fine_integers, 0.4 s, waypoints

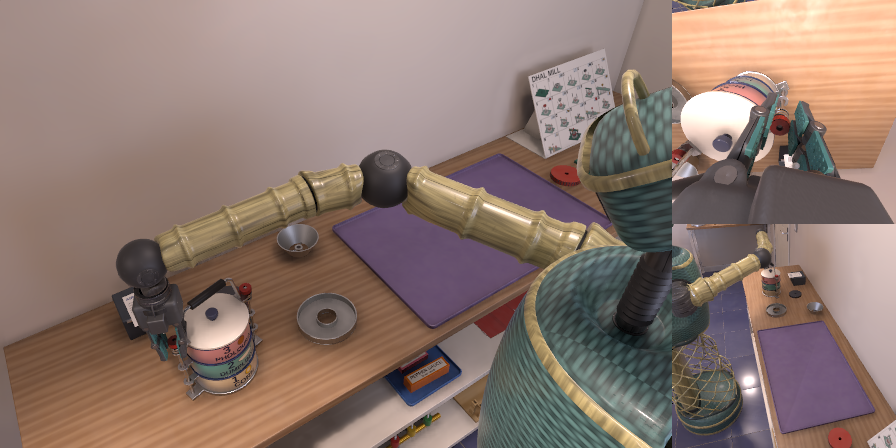R 691 416 212, 0 0 -100, 51 86 0, 26. Base. Camera -46 583 1087, 59 -49 -65, -65 -76 -3
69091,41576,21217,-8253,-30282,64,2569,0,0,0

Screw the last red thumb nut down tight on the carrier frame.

69942,42338,21194,-17286,-26196,36,0,2,2,-3
